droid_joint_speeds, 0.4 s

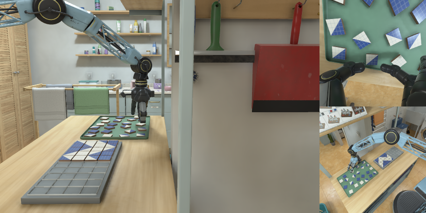R joints -22 72 20 56 -21 55 -67, 815 460 53, -1 3 -100, -29 96 4, 38, tips 0 -32 158, 30 124 157, 0 30 160, -30 124 157. Torso joints 665. Camera 1041 -839 364, -10 98 -18, 99 10 0

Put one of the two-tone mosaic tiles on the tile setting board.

[0.00, 0.02, 0.00, -0.01, 0.00, -0.01, 0.00, 0.75, 0.000, 0.000, 0.000, 0.000, 0.000, 0.000, 0.000, 0.000, 0.000, 0.000, 0.000, 0.000, 0.000]
